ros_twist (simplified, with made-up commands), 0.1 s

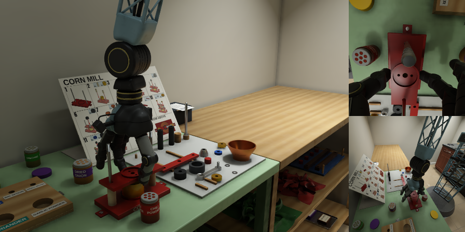R 697 -81 78, 1 1 -100, 93 -37 1, 55, tips 0 -44 176, 30 96 176, 0 34 178, -30 94 176. Camera 320 546 431, 37 -89 -28, -92 -38 -1

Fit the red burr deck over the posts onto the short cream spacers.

twist: {linear: {x: 0.000, y: 0.000, z: 0.000}, angular: {x: 0.00, y: 0.00, z: 0.00}}
gripper: {position: 0.056}
thumb: {thumb_x: 0.000, thumb_y: -0.010, thumb_z: 0.000}
index: {index_x: 0.000, index_y: 0.000, index_z: 0.000}
middle: {middle_x: 0.000, middle_y: 0.000, middle_z: 0.000}
ring: {ring_x: 0.000, ring_y: 0.000, ring_z: 0.000}
